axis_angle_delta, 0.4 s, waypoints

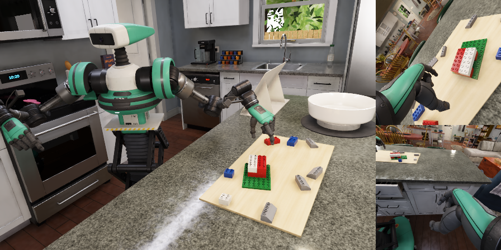R 422 -220 1077, -34 36 -87, 74 67 -1, 31, tips 15 15 124, 15 79 125, 7 44 74, -10 40 66, -21 39 60. L 253 629 1017, -5 10 -99, -74 -67 -3, 54, tips 15 0 125, 15 -93 125, 6 -44 74, -10 -40 66, -21 -39 60. Base. Camera 1230 483 1468, -92 -14 -36, -13 99 -7

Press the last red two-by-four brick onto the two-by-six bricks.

right position: 0.0 0.0 0.0; gripper: 3.2; thumb: 0.0 0.0 0.0; index: 0.0 0.0 0.0; middle: 0.0 0.0 0.0; ring: 0.0 0.0 0.0; little: 0.0 -0.1 0.0
left position: -5.2 2.4 -0.5; rotation: -0.24 -0.33 0.91 25.7; gripper: 5.4; thumb: 0.0 0.0 0.0; index: 0.0 0.0 0.0; middle: 0.0 0.0 0.0; ring: -0.1 0.0 0.0; little: 0.0 -0.1 0.0
base: 0.0 0.0 0.0
